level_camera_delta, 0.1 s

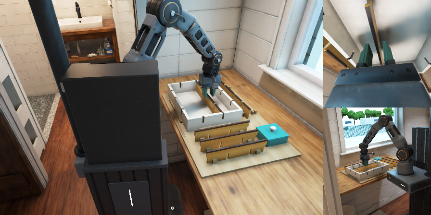R 216 556 940, 0 100 0, -97 0 -23, 29. Base. Camera 645, -2 56 83, 100 3 0

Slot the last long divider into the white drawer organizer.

R523467505500500500501 B500500500
